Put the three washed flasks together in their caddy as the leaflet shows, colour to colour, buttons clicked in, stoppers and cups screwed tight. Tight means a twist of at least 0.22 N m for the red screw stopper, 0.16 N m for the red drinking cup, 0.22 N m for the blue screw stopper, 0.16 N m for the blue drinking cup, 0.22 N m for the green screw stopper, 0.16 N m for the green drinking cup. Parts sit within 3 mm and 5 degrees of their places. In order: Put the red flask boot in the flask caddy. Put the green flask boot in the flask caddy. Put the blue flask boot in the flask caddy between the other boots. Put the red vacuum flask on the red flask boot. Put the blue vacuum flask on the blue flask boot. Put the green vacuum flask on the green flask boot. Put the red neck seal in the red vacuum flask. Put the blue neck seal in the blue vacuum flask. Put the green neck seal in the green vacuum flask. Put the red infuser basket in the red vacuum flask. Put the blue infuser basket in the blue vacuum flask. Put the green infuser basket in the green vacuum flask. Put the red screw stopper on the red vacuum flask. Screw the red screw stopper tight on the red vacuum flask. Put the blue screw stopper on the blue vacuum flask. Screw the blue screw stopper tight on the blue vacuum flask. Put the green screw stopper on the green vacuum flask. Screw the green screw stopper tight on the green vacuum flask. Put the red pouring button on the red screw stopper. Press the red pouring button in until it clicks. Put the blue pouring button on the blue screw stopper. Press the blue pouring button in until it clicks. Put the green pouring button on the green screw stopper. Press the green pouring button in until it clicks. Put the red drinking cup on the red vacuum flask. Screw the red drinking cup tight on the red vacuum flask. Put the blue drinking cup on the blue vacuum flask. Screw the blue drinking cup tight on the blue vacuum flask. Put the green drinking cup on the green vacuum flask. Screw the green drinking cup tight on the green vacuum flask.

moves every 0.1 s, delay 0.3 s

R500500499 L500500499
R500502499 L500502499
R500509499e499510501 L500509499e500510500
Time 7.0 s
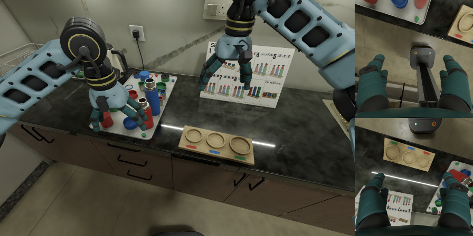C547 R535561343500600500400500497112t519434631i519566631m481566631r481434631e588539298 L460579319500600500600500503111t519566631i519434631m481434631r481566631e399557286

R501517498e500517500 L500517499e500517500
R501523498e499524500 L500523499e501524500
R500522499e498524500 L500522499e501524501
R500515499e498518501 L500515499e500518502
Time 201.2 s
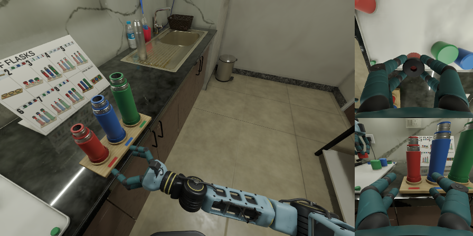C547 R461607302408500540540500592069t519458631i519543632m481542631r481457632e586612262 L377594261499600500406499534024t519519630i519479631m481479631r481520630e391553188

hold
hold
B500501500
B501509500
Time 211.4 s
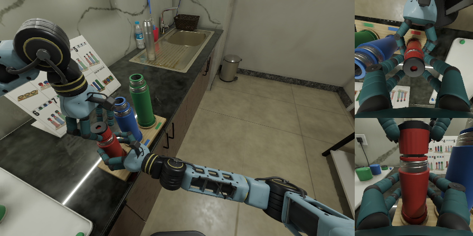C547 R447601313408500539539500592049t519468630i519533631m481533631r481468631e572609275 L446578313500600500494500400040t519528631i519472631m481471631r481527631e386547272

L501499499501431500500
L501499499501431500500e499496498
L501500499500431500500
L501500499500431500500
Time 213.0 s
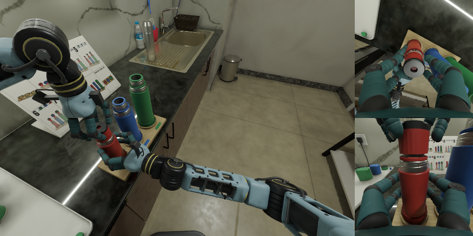C547 R447601313408500539539500592049t519468630i519533631m481533631r481468631e572609275 L446579313500600500464500593040t519529631i519472631m481472631r481528631e385542270

L501499499500431500500
L501499499500431500500e501494499
L502500499500438500500
L501499499500449500500
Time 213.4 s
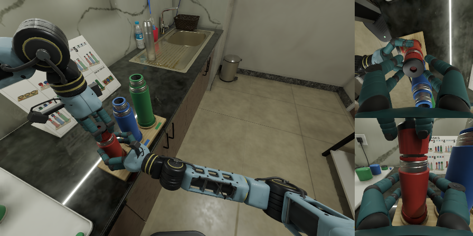C547 R447601313408500539539500592049t519468630i519533631m481533631r481468631e572609275 L446579313500600500410500543040t519529631i519472631m481472631r481528631e385540270

L501499499500466500500
L501499499500482500500
hold
hold
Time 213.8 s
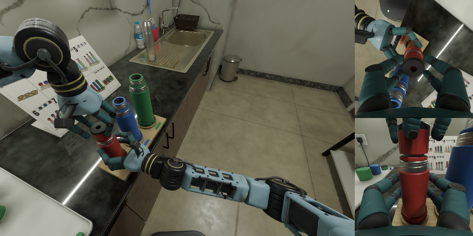C547 R447601313408500539539500592049t519468630i519533631m481533631r481468631e572609275 L446578313500600500402500478040t519529631i519472631m481472631r481528631e386539269

hold
Lt500496500i500505500m500504500r500494499
hold
Lt500495500m500504500
Lt500496500i500504500m500504500r500495500
Lt500496500i500504500m500504500
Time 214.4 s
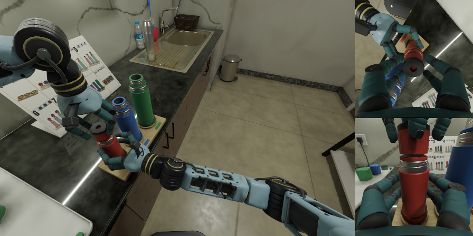C547 R447601313408500539539500592049t519468630i519533631m481533631r481468631e572609275 L446578313500600500404500473037t519527631i519474631m481473631r481527631e386539269

Lt500496500i500499500m500504500r500496500
Lt500496500i500499500m500499500r500501500
Lt500499499i500503499m500502499r500497499
Lt500496499i500511498m500508498r500492498
Lt500493498i500516496m500515496r500486496
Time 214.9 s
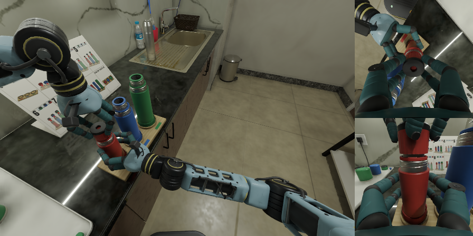C547 R447601313408500539539500592049t519468630i519533631m481533631r481468631e572609275 L446578313500600500404500473029t519521631i519475631m481476631r481522631e386539269

Lt500495498i500512497m500511497r500490497
Lt500495498r500490497
L501499499500504500500
L501500499500524500500
L501500499500547500500t499494499r500489497
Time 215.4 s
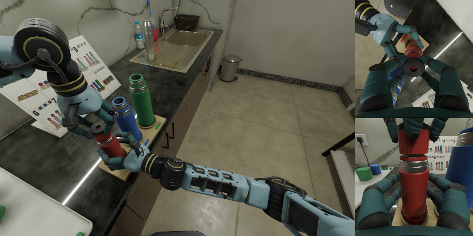C547 R447601313408500539539500592049t519468630i519533631m481533631r481468631e572609275 L446578313500600500404500473025t519520630i519479631m481479630r481521631e386539269

L501501499500563500500i500512496m500510497r500488496e500502501
L501501499500568500500t499493498i500513495m500512496r500487495
L501500499500569500500i500514495m500513496r500486495
L501500499500569500500t500492497
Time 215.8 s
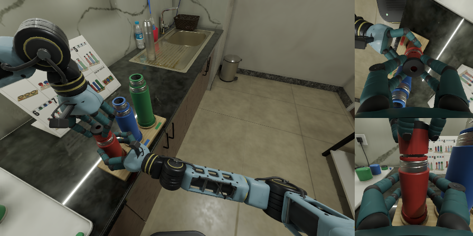C547 R447601313408500540540500592049t519468630i519533631m481533631r481468631e572609275 L446579313500600500405500530025t519520630i519479631m481479630r481520631e386540270

L501500499500569500500
L501500499501569500500t500493498
L501500498501570500500e501501501
L500500498501570500500
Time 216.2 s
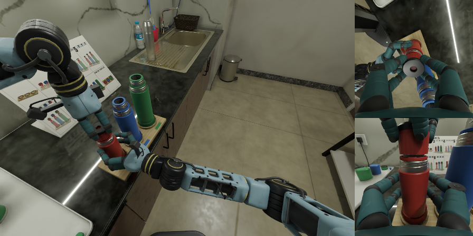C547 R447601313408500540540500592049t519468630i519533631m481533631r481468631e572609275 L446579313500600500451501587024t519519630i519479631m481479630r481520630e386541270

L500500499500569501500
L501500499500569501500
L501500499500569500500
L501500499500570500500
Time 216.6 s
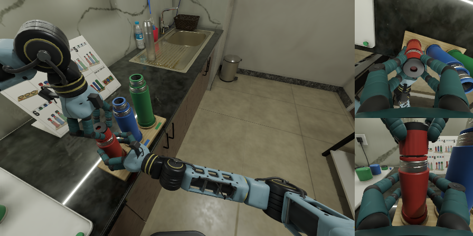C547 R447601313408500540540500592049t519468630i519533631m481533631r481468631e572609275 L446579313500600500545500589024t519519630i519479630m481479630r481520630e385542270

L500500499500570500500e500501500
L501500499500569500500
L501500499500569500500
L501500499500569500500
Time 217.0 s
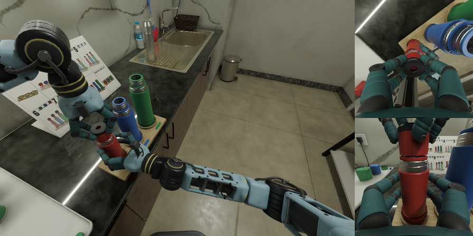C547 R447601313408500540540500592049t519468630i519533631m481533631r481468631e572609275 L446579313500600500597500523024t519520630i519479630m481480630r481520630e386544271

L500500499500570500500
L500500499500569500500
L501500499500569500500e499503500
L501500499500569500500
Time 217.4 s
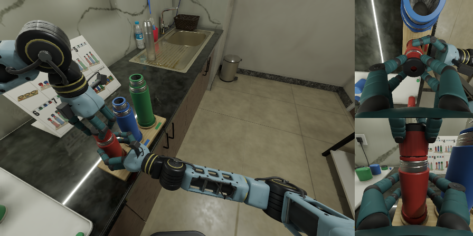C547 R447601313408500540540500592049t519468630i519533631m481533631r481468631e572609275 L446579313500600500580500440024t519520630i519479630m481480630r481520630e386545272

L501500499500570500500
L501500499500570500500
L501500499500569500500e500503501
L501500499500567500500
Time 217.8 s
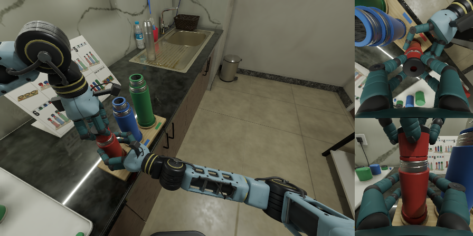C547 R447601313408500540540500592049t519468630i519533631m481533631r481468631e572609275 L446579313500600500517500402024t519520630i519479630m481480630r481520630e386547272

L501500499500557500500
L501500499500544500500
L501500499500526501500
hold
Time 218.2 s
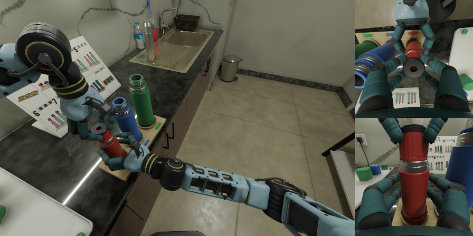C547 R447602313408500540540500592049t519468630i519533631m481533631r481468631e572609275 L446580313500600500434500425024t519520630i519479630m481480630r481520630e386548272

L501500499500503500500
hold
L500500499500500500500
Lt499494498i501510497m501509497r501490497
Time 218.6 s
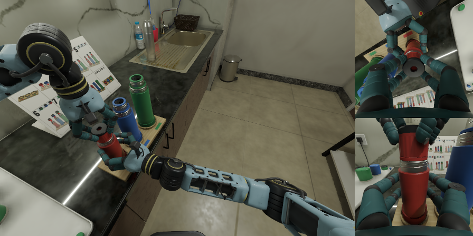C547 R447602313408500540540500592049t519468630i519533631m481533631r481468631e572609275 L446580313500600500423500436024t519520630i519479630m481480630r481520630e386549273

L501499499t500498499i500503499m500503499r500497499
L501498499500497500500t500501500i500499500m500499500r500501500
L501499499500479500500t500503500i500497500m500497500r500503500
L501499499500459500500t500505500i500496500m500495500r500505500
L501499499500445500500t499507500i500494500m500494500r500507500e500495499
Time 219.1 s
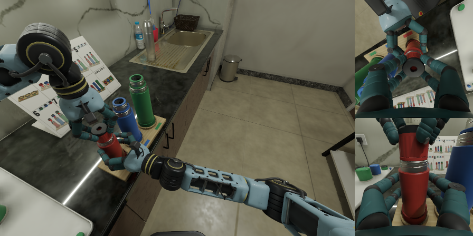C547 R447602313408500540540500592049t519468630i519533631m481533631r481468631e572609275 L446580313500600500425500434027t519521630i519477631m481478630r481521631e386549273

L501499499500441500500i500495500
L501499499500440500500i500497500
L501499498500440500500r500501500
L501499499500440500500t500500501
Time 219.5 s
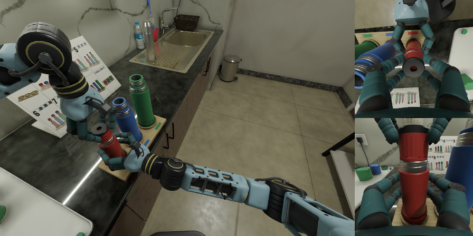C547 R447602313408500539539500592049t519468630i519533631m481533631r481468631e572609275 L446580313500600500481500402039t519528630i519472631m481472631r481528631e386547272

L501500499500440500500t500500501e500496499
L501500499500440501500
L501499499500440501500
L501499499501440500500
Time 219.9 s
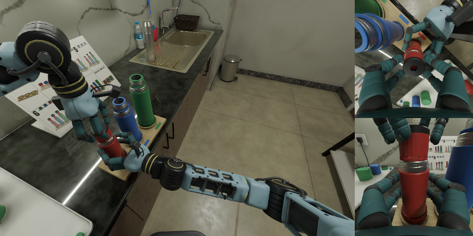C547 R447602313408500539539500592049t519468630i519533631m481533631r481468631e572609275 L446580313500600500554499416040t519528631i519472631m481472631r481528631e386547272

L501499499501442500500
L501500498501451500500e499497498
L501499499500462500500
L501499499500478500500
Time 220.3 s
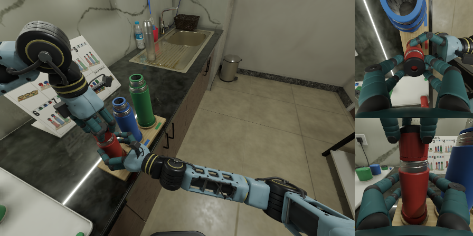C547 R447601313408500539539500592049t519468630i519533631m481533631r481468631e572609275 L446580313500600500596500473040t519528631i519472631m481472631r481528631e386546271

L501499499500490500500
hold
hold
hold
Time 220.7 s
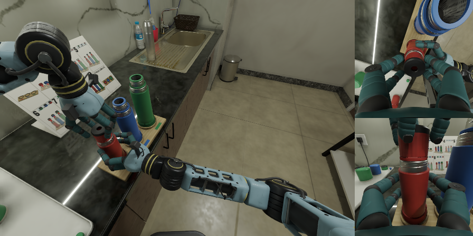C547 R447602313408500539539500592049t519468630i519533631m481533631r481468631e572609275 L446580313500600500600500500040t519528631i519472631m481472631r481528631e386545271

Lt500495500i500504501m500504501r500496501
hold
Lt500495499i500505500r500496500
Lt500495500i500506500m500505500r500495500
Lt500499500i500506500m500506500r500494500
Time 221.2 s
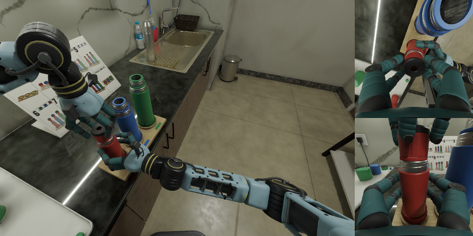C547 R447602313408500539539500592049t519468630i519533631m481533631r481468631e572609275 L446580313500600500600500500035t519525631i519474631m481474631r481526631e386545271

Li500505500m500506500
Lt500501500i500500499m500506500r500500499
Lt500493498i500508497m500507497r500491497
L501500499500511500500t500488497i500515495m500513495r500484495
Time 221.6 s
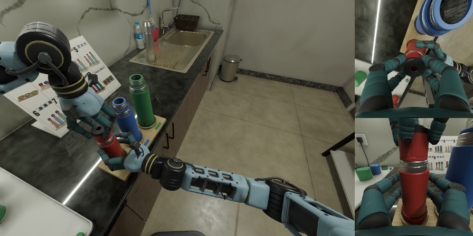C547 R447602313408500539539500592049t519468630i519533631m481533631r481468631e572609275 L446580313500600500600500500029t519524631i519478632m481479632r481523632e386545271

L501500499500531500500t500487496i500517494m500515494r500482494
L501500499500549500500i500516495
L501500499500558501500i500517494m500516494r500483494e500502501
L501500499500561500500t499488496i500519493m500518493r500481493
L501500499500561500500t499487496i500521492m500520492r500479492
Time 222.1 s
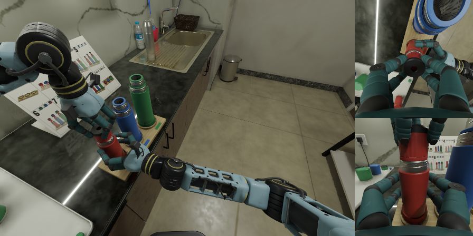C547 R447602313408500540540500592049t519468630i519533631m481533631r481468631e572609275 L446580313500600500597500478024t519520631i519480631m481480631r481521631e386546271

L501500499500561500500t499486495i500522491m500521491r500478491
L501500499500561500500e501500501
L501500499500555500500
L501499499500545500500
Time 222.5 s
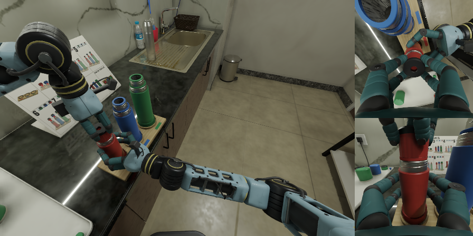C547 R447601313408500540540500592049t519468630i519533631m481533631r481468631e572609275 L446580313500600500556500417023t519520630i519480631m481481631r481520631e386547272

L501499499500530500500
L501499499500516500500
hold
hold
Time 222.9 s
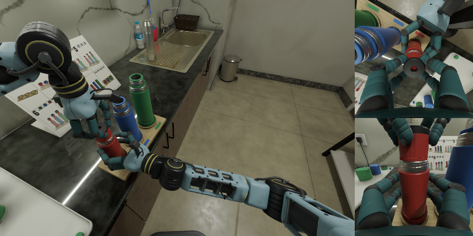C547 R447601313409500540540500591049t519468630i519532631m481532631r481468631e572609275 L446580313500600500492500400023t520519630i519480631m481482630r481520631e386546272

hold
R503500499t500518496i500473492m500473492r500528492 Lt499490497i500518494m500514495r500483494
R504500498t500506499i500491498m500490498r500510498 L500497499t499497499i500506498m500505498r500494498
R509499496t500499500i500501500m500501500r500499500 L500488498t500501500i500499500m500499500r500501500
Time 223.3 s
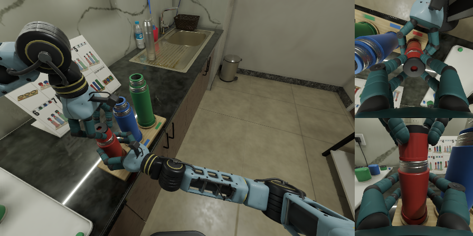C547 R447601313409500541541500591049t519467631i519532631m481532631r481467631e572609274 L446580313500600500488500401023t521519630i519479631m481482630r481520631e386546272

R516499492t500497500i500503500m500503500r500497500 L500479499t499503500i500497500m500497500r500503500
R527500488t500495500i500505500m500505500r500496500 L497474499t500505500i500495500m500495500r500505500e501489500
R534499485t500488500i500513500m500513500r500487500 L491476499t499518500i500483500m500481500r500518500e498485494
R535498486t500490500i500511500m500511500r500489499 L474485499500495501500t498519500i500482499m500480500r500519500
R532497491r500492499 L456495500500488501500t498513500i500488500m500486500r500513500
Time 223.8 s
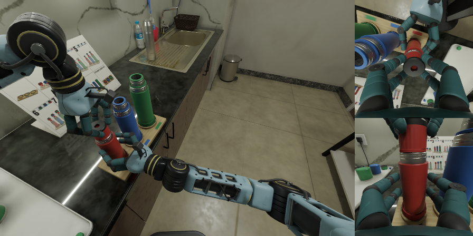C547 R452601311408500540540500592054t519464631i519535631m481535631r481465631e577609273 L446574313500600500487500401030t521523630i519476631m481478631r481523631e387545272

R527495503t500498500i500503500m500503500r500497500 L439506498500479500500t499504500r500505500
R522491516500500500500 L429512493500472500500m500499500
R519487528 L425516486500467501500i500501500
R517485535 L425516479500465501500
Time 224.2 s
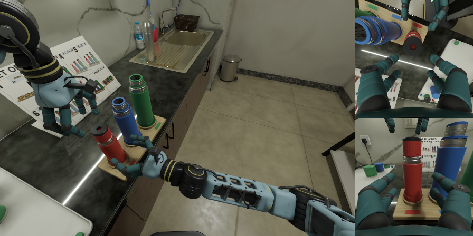C547 R463601308408500540540500592074t519455631i519545631m481545631r481455631e588607269 L432572313500600500499500400062t519539631i519461631m481462631r481539631e381544263

R516484537 L427515472500465501500
R515485535 L428513467500466501500
R512488527 L429511464499467502500
R509492518 L430511462499467502500
